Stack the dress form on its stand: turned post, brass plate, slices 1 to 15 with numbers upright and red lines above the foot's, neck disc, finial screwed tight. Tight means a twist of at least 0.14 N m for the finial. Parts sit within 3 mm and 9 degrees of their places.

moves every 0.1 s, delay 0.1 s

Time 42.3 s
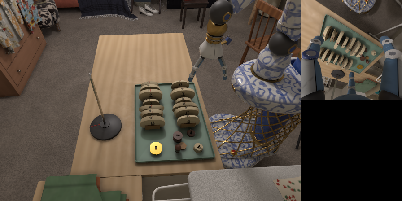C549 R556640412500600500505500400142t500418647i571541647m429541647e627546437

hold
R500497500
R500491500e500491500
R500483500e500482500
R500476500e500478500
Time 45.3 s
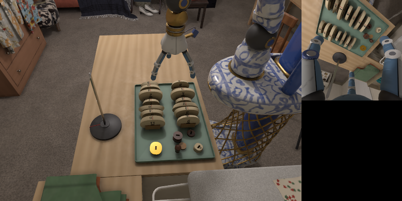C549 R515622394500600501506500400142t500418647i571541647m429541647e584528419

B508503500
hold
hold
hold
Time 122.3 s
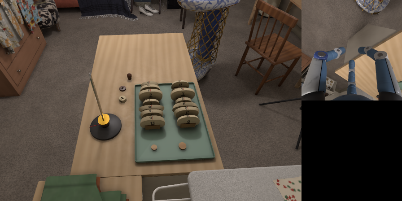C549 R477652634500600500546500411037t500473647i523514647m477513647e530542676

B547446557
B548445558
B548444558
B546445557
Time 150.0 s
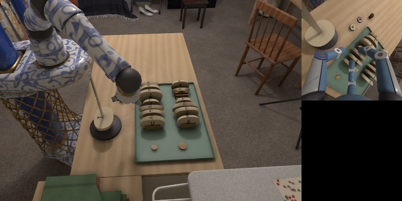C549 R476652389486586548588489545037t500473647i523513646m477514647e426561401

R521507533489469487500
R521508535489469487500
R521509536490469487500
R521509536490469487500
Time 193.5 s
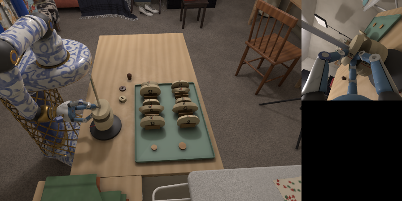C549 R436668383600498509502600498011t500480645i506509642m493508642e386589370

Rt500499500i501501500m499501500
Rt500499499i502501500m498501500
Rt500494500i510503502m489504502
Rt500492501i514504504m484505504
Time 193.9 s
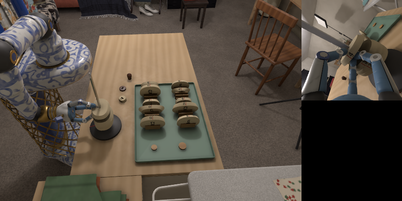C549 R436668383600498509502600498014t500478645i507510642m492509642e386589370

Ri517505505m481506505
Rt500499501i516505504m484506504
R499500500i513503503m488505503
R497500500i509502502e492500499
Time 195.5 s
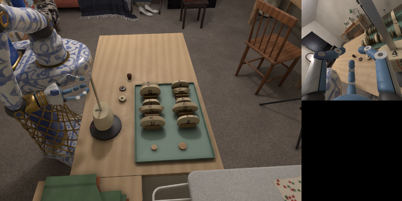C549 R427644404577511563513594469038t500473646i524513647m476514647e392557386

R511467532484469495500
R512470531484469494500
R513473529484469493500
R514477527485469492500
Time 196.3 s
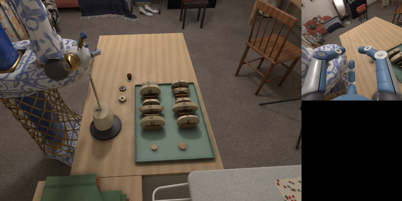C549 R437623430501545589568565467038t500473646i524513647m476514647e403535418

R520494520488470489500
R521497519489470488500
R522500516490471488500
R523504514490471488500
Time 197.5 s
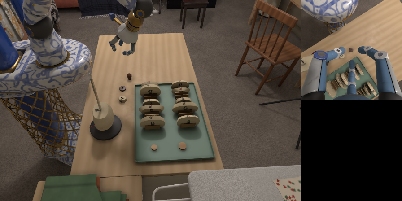C549 R468637444458589518572521566038t500473646i524513647m476514647e424540434

R529528502493469486500
R530529502494469486500
R531531501494469486500
R530533499494469487500
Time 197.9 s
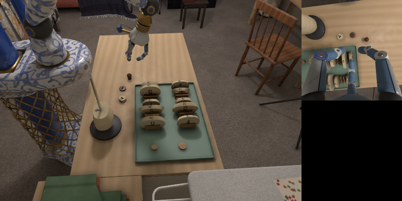C549 R480648444471596496543517589038t500473646i524513647m476514647e431545438

R529534498495470487500
R527534498495472487500
R521533498496478489500
R513531498497486493500
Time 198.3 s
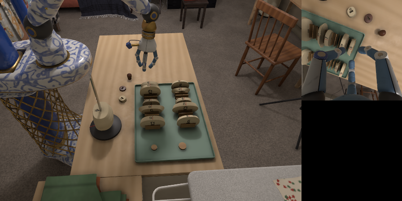C549 R495665443496598480501520598038t500473646i524513647m476514647e438550441

R506524498498493496500
R502516498
R499508499500500499500
R499503499
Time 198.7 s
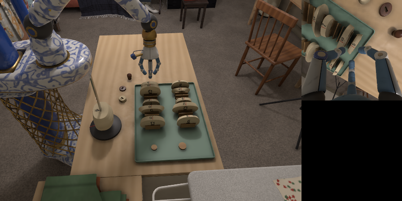C549 R497672443500598479495521598038t500473646i524513647m476514647e441553442

hold
hold
R499504499
R499509499
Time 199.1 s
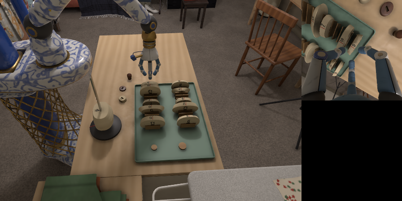C549 R496674443501598479496521598038t500473646i524513647m476514647e441553442

R499514500501500500500
R499518500
R499518499
R499516499
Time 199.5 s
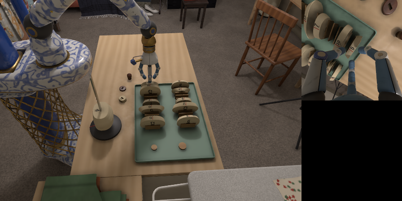C549 R496680442500598479495521598038t500473646i524513647m476514647e444557442

R499515500
R500514500
R500510500
R500506499
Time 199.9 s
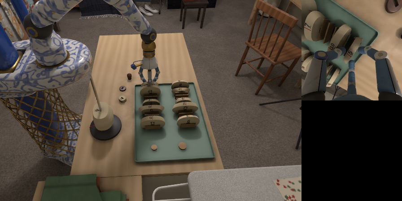C549 R496686443501598479495521598037t500474646i524513647m476514647e447561442

hold
Rt500498501
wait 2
Rt500497501
Rt500504501i494497500m506497500
Rt500510501i490495500m510495500
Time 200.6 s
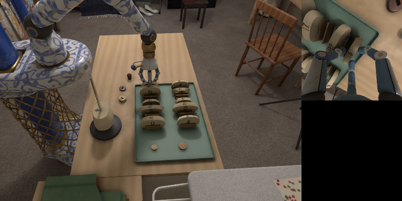C549 R496686443501598479495521598037t500474646i524513647m476514647e447561443

Rt500508497i489494495m511494495
Rt500520490i475486485m525485485
Rt500529482i466480473m534479473
R500500500t500530482i469480474m531480474
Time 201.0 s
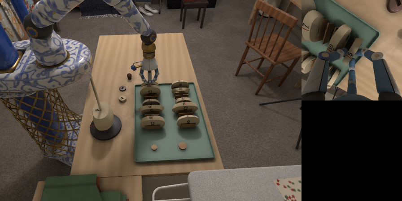C549 R496687442501598480495521598009t500482645i505508641m494508641e447561442

R500497500t500529482i477481479m524481478
R500493500i477481479
R500483499
R500470499
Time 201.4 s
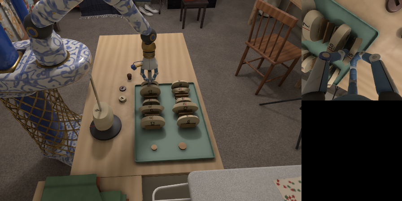C549 R496683443501598480495520598008t500483645i505508641m495509642e445559442

R498462499500502500500t500527483i479482480m522482479
R496458499501507502500t500525485i479482481m522482480
R492462498501514504500i480483481m521482480
R488470497502522506500i480483482m521483481
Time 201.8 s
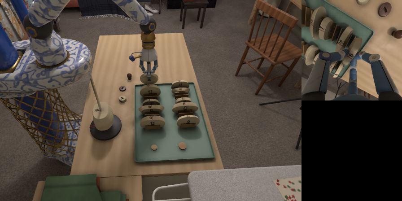C549 R495668442498598481503519598008t500484645i505508641m495508642e438550441

R484478497503529508500
R482481496504533510500i481483482
R481482495504534510500t500524486m520483482
R480483495504533509500i481483483
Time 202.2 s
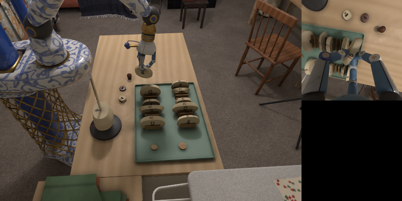C549 R487658441480597490542518589008t500484645i505509641m495509642e435548438

R480483495504533509500
R480483494505534510500
R480483493505534510500
R480482493506534510500
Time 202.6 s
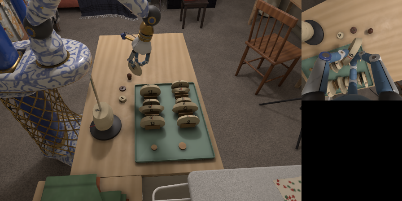C549 R478651439467594509578521559008t500484645i505509641m495509642e431545434

R480483493506533510500
R480484493507533510500
R479484492507533510500t500523486
R479483491508533509500
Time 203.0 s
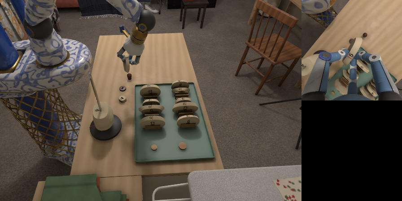C549 R469643437465587534594530518008t500484645i505509641m495509642e424542429

R479483490508533509500
R478484490509532509500t500524486
R478485490510532509500
R478485489511532508500
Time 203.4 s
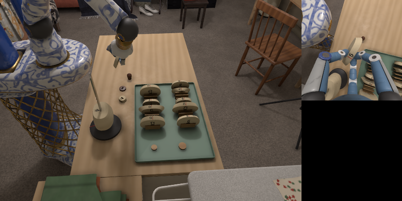C549 R459635433480576561585544472008t500484645i505509641m495509642e414537425

R479485487511532508500
R479485487511531508500
R478486486512531507500
R478486486513531506500
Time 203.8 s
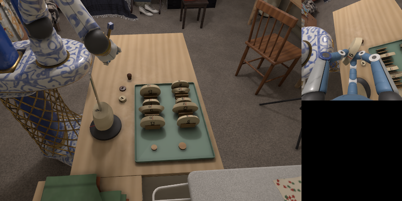C549 R451629429503566575562558447008t500484645i505509641m495509642e404533423

R478486484514531505500
R478487483515530505500
R479488481515530504500t500523486
R479489479516530503500
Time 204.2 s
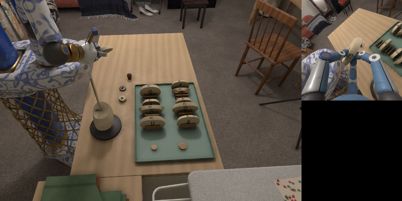C549 R442622420541548577525575440008t500484645i505509641m495508642e395531422

R479490478517529502500
R479490476517529501500t500524486
R480491473517529500500
R480492470518529498500e484506486
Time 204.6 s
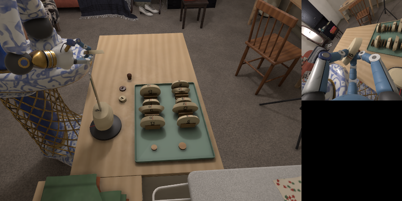C549 R434618411569533565502588453008t500484645i505509641m495509642e388532418

R482493467518528497500e485508482
R482494464519527495500e487509480
R484495462518527493500
R487496462517526493500
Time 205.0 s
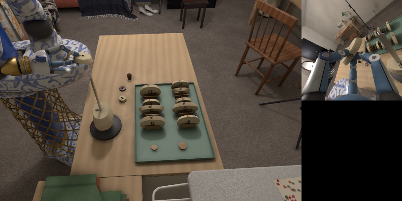C549 R426614393594511532494598484008t500484645i505509641m495509642e382536410

R497497469514521493500
R511500479510515495500t500523486
R522502489505509497500
R528502498
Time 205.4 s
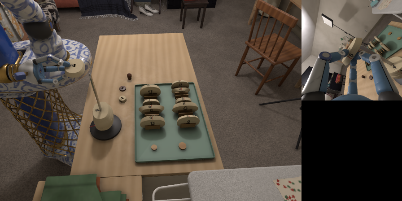C549 R429613382600501510499600501008t500484645i505509641m495508642e383538406

R525502502
R516501503t500524486
R508501502
R503500501500500500500
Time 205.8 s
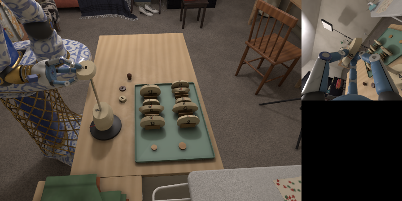C549 R437614382600501509499600501008t500484645i505509641m495509642e386538406

hold
hold
R501501501500500499500
R501503500500501498500
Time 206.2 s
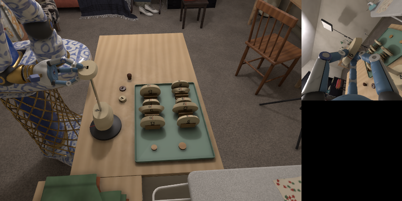C549 R437614383600500509500600501008t500484645i505509641m495509642e386539406

R501505500500501497500t500523486
R501507501500500497500
R501508500500500498500
R500508500t500524486
